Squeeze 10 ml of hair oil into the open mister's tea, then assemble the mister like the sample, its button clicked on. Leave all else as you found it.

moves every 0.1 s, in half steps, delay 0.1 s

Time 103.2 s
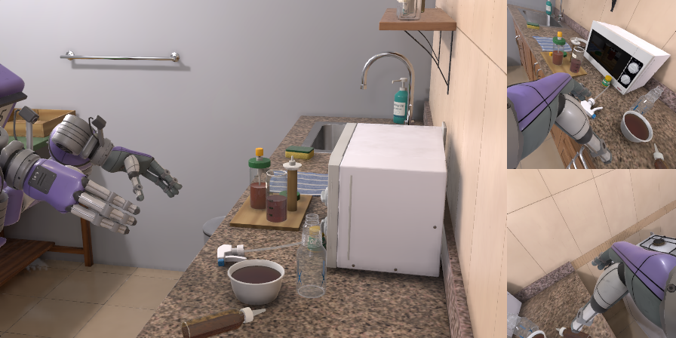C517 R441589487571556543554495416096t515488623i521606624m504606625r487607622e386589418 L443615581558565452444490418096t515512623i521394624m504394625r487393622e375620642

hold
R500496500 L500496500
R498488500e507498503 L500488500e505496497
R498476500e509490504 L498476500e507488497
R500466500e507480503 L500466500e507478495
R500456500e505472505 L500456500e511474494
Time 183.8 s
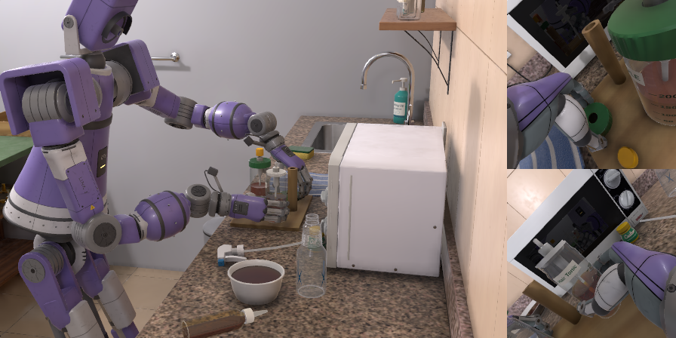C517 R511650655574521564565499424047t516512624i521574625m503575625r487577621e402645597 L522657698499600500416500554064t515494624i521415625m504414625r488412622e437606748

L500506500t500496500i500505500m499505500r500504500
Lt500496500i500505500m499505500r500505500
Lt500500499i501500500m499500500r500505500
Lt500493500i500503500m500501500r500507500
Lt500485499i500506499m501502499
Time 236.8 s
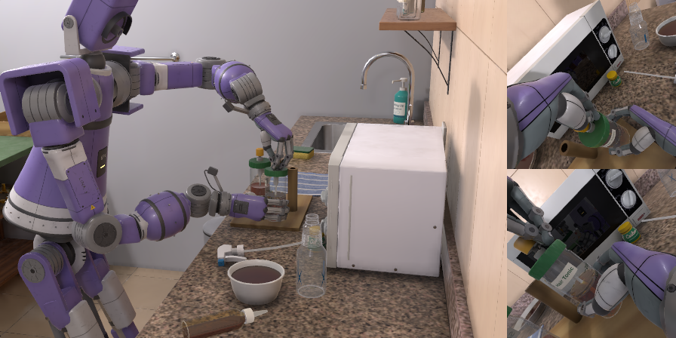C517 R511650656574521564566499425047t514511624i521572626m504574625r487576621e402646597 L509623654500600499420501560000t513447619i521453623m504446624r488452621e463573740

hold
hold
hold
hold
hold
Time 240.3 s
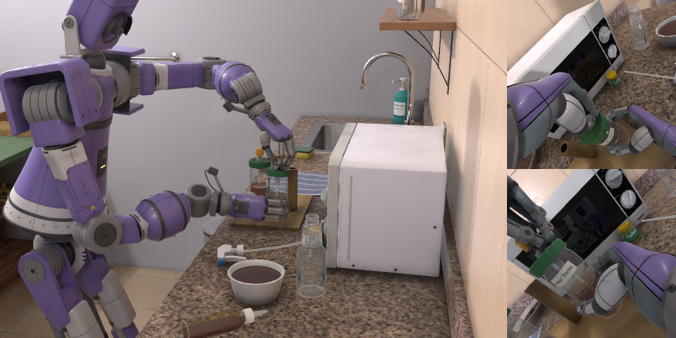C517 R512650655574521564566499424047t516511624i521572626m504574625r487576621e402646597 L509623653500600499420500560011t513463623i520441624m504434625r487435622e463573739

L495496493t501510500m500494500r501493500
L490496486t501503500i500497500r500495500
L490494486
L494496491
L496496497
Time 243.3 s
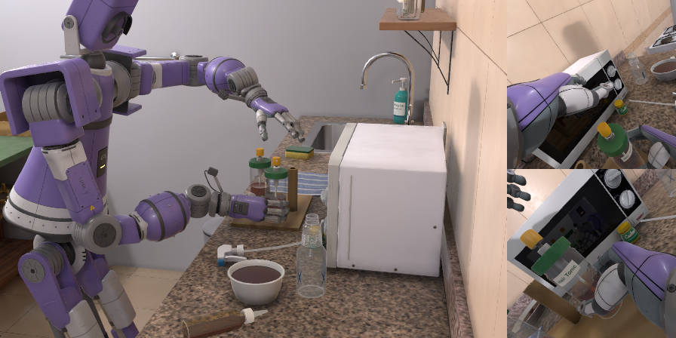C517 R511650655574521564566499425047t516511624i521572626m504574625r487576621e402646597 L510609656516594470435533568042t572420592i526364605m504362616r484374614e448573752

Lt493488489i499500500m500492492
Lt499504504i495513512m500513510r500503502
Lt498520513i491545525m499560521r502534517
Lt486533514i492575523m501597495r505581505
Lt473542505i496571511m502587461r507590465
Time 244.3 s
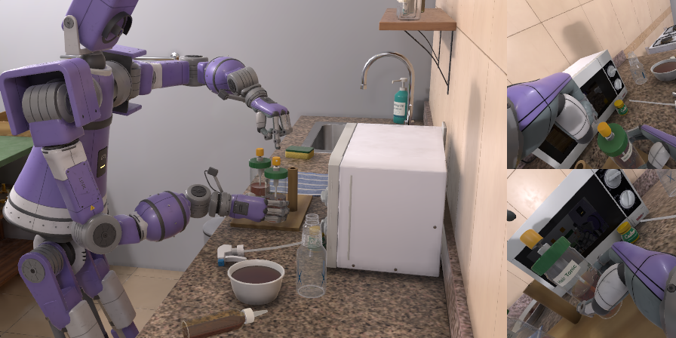C517 R511650655574521564566499425047t516511624i521572626m504574625r487576621e402646597 L510609656516594470435533568000t524453582i517447626m506457578r490461570e448573752

L500518500i500504499
L500528500t498502499i500503499
L500526500
L500518500t499501500i500501500
L500510500
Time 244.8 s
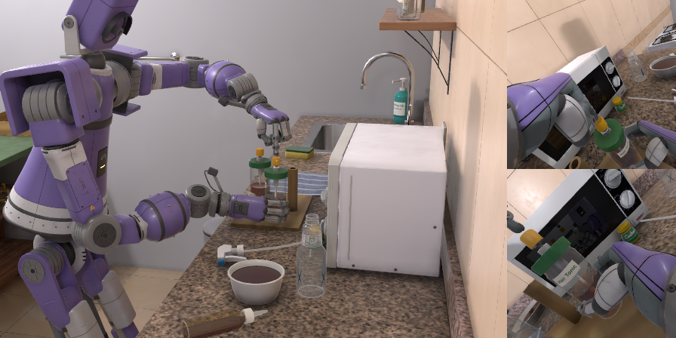C517 R511650655574521564566499425047t516511624i521572626m504574625r487576621e402646597 L510614656516594470435533568000t521456580i517452624m506456575r490460566e448574752

hold
hold
hold
L500502500
L500508500
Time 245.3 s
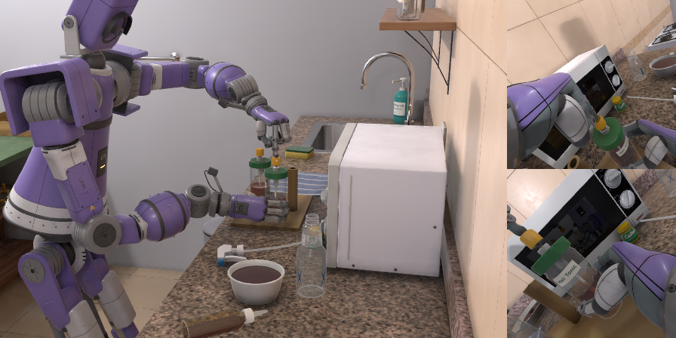C517 R511650655574521564566499425047t516511624i521572626m504574625r487576621e402646597 L510615656516594470435533568000t521456580i517453624m506456575r490460566e448575752

L500512500
L500516500
L500522502
L502524502i500498501
L502526502
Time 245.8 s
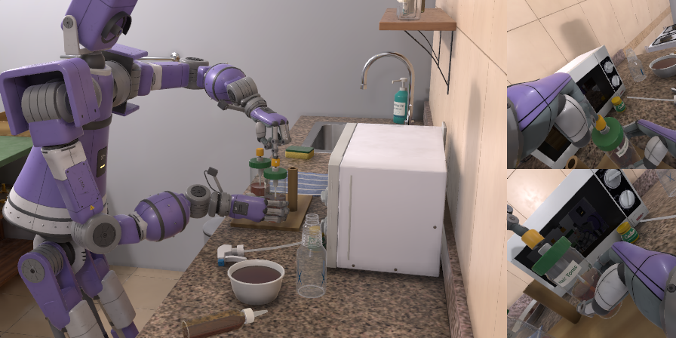C517 R511650655574521564566499425047t515511624i521572626m504574625r487576621e402646597 L510616656517594469435534568000t521456580i517453624m506456575r490460566e448575752

L502528502
L502530502504500503500
hold
L502532502i499498501
hold
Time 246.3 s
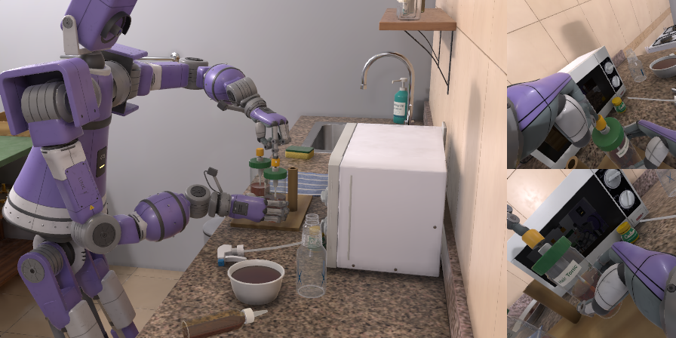C517 R511650655574521564566499425047t515512624i521573626m504574626r487576621e402645597 L510616656517593468436535568000t521456580i518453624m506456575r490460566e448575752

hold
L504530503i499497501
hold
hold
hold
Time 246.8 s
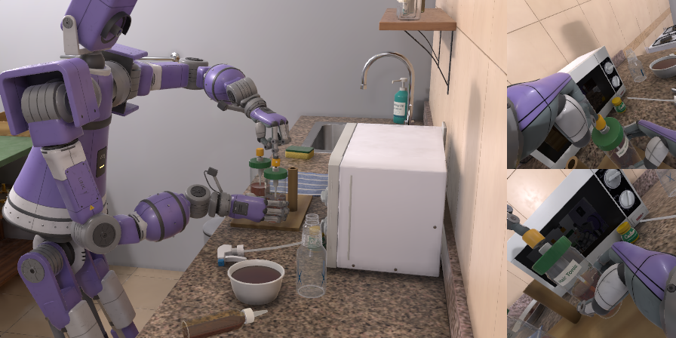C517 R511650655574521564566499425047t516512624i521573626m504574626r487576621e402646597 L510616656517593468436535568000t521456580i517452625m506456575r490460566e448575752

hold
hold
Rt500516498i500494499m501497499r501501500
Rt499502501i500508501m500509501r501510501
Rt499488500i500521500m500515500r501516501 L502526502i500499500
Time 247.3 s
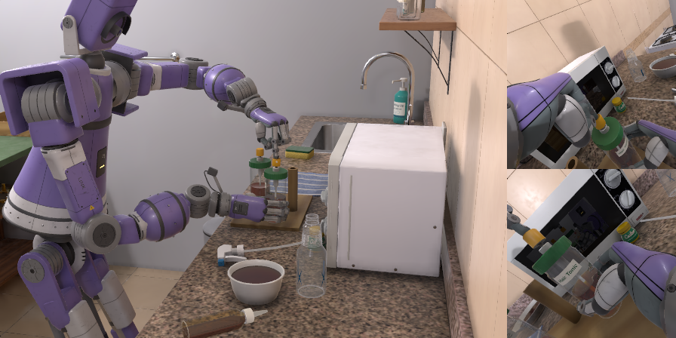C517 R511650655574521564566499425047t516512624i521574626m504575626r487578622e402646597 L510616656517593468436535568000t521456580i517451625m506456575r490460566e448575752

Rt499483500i500522500m500520500r500518500 L502506502
Rt500484499i500516499m500516499 L502480502i500501499
Rt500493499m500509499 L501442506i499498501
R498498498i500501499 L491414515502496498500i500501500
R482496486 L469434543505486497500
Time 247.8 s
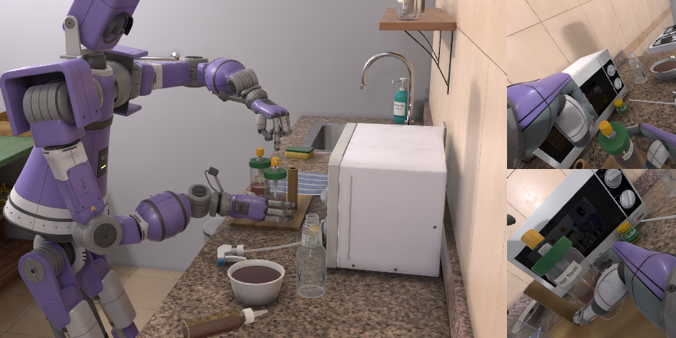C517 R512650655574521564566499425086t515496624i521597626m504598625r488597622e402646597 L509605658517594470434533568000t521456580i517449625m506456575r490460566e447572753

R466492473r500501500 L452466568507478495500
R456488465 L443490583507476495500
R450484464 L444500579507476497500
R444478465e453504456 L457502563507480497500
R435470465e450500454 L469502545504486499500
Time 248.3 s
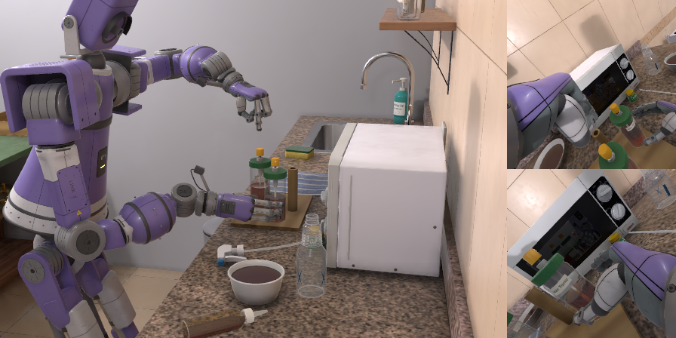C517 R501646647574521564566499425086t515496624i521597625m504598625r488598622e394647590 L497601675525595479424532556000t521456580i517452625m506456575r490460566e429569761

R430460472e446498461 L485504524502494500500
R428456480e446496471 L497504507502498500500
R440462486e455496479
R457472490e468496486 L500500498
R478488496e485498493
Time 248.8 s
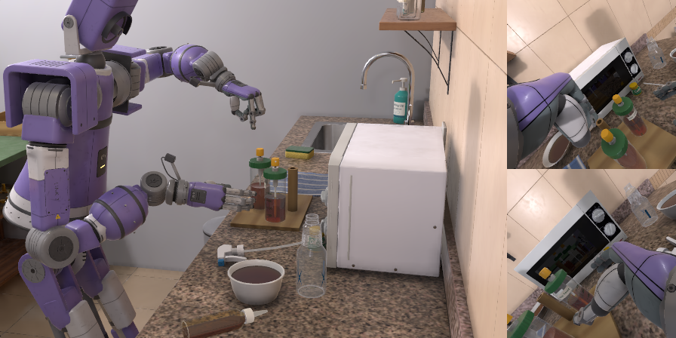C517 R484636641574521564566499425086t515496624i521597625m504598625r488598622e381647580 L495601680527595482422532553000t521456580i517452625m506456575r490460566e420567763

hold
hold
R502500500
R500500500
hold
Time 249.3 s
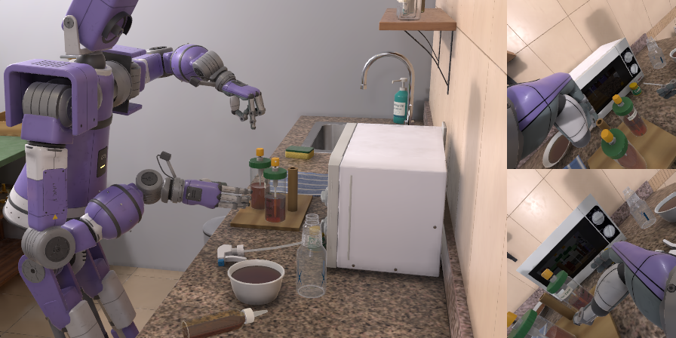C517 R483635640574521564566499425086t515496624i521597625m504598625r488598622e379646579 L495601680527595482422532553000t521456580i517452625m506456575r490460566e420567763

hold
hold
hold
Lt500499507i499493502m500500503
Lt498506527i499475505m499496520r500501511
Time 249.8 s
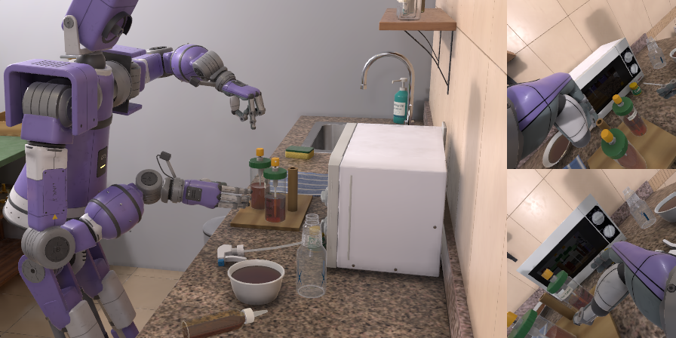C517 R483635640574521564566499425086t515496624i521597625m504598625r488598622e379646579 L495601680527595482422532553000t521456580i517451625m506456575r490460566e420567763

Lt496530542i500460503m498475542r499492536
Lt495548535i504454498m498451544r497458553
Lt496549516i503470497m499444529r498440543
Lt498529502i502481496m500467510r499445519
Lt499514498i502492498m500481501r500473501
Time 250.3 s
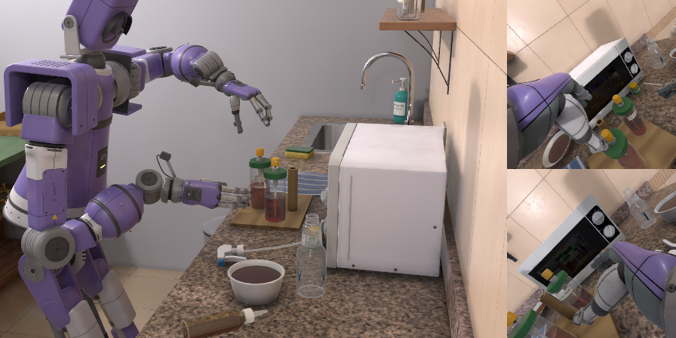C517 R483635640574521564566499425086t515496624i521597625m504598625r488598622e379646579 L495601680527595482422532553093t515508624i519399626m504401626r488406624e420567763

Lm500492499r500487498
hold
hold
hold
hold
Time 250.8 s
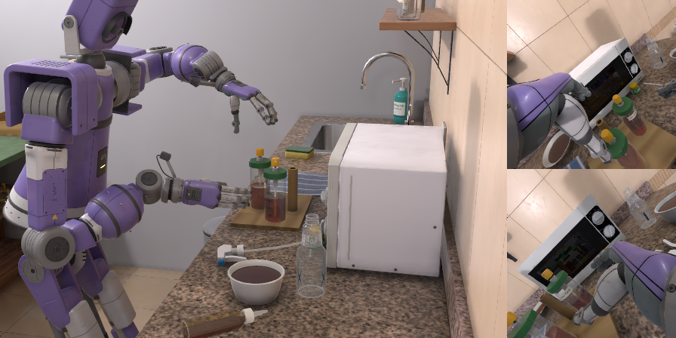C517 R483635640574521564566499425086t515496624i521597625m504598625r488598622e379646579 L495601680527595482422532553096t515512623i521394624m504393625r488394622e420567763

hold
hold
hold
hold
hold
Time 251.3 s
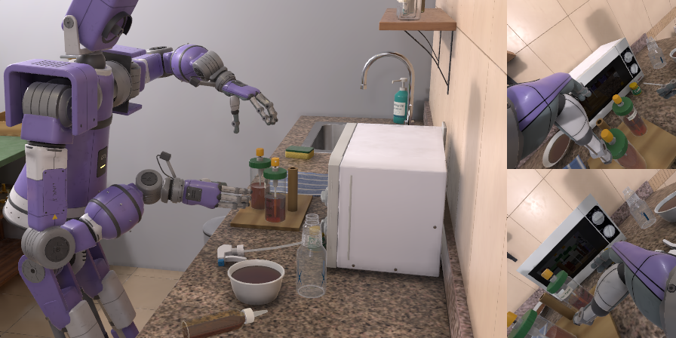C517 R483635640574521564566499425086t515496624i521597625m504598625r488598622e379646579 L495601680527595482422532553096t515512623i521394624m504393625r488394622e420567763

hold
hold
hold
hold
hold
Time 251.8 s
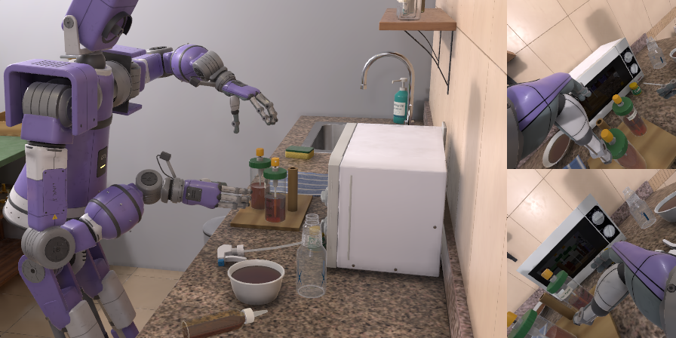C517 R483635640574521564566499425086t515496624i521597625m504598625r488598622e379646579 L495601680527595482422532553096t515512623i521394624m504393625r488394622e420567763

hold
hold
hold
hold
hold
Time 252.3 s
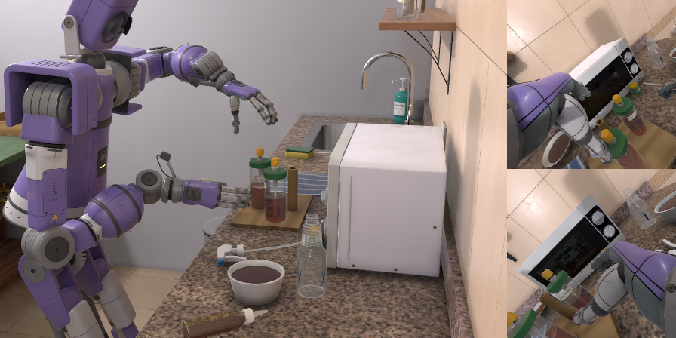C517 R483635640574521564566499425086t515496624i521597625m504598625r488598622e379646579 L495601680527595482422532553096t515512623i521394624m504393625r488394622e420567763

hold
hold
hold
hold
hold
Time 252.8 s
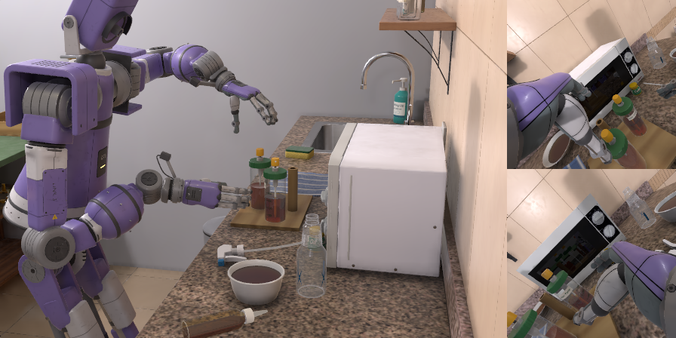C517 R483635640574521564566499425086t515496624i521597625m504598625r488598622e379646579 L495601680527595482422532553096t515512623i521394624m504393625r488394622e420567763

hold
hold
hold
hold
hold
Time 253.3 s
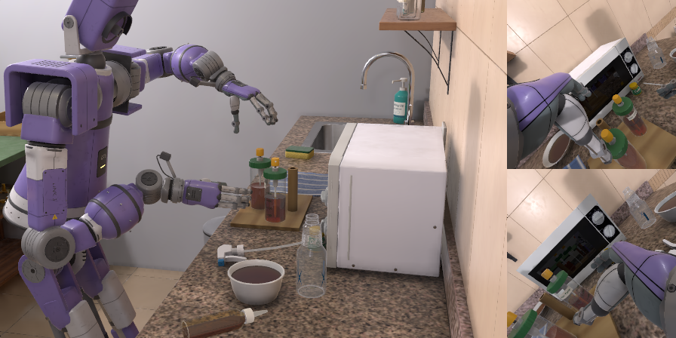C517 R483635640574521564566499425086t515496624i521597625m504598625r488598622e379646579 L495601680527595482422532553096t515512623i521394624m504393625r488394622e420567763

hold
hold
hold
hold
hold
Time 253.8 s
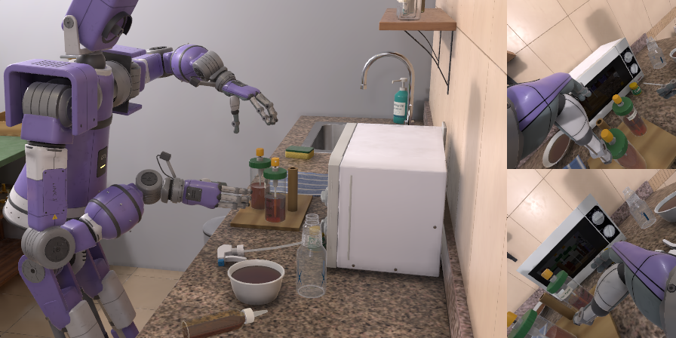C517 R483635640574521564566499425086t515496624i521597625m504598625r488598622e379646579 L495601680527595482422532553096t515512623i521394624m504393625r488394622e420567763

done
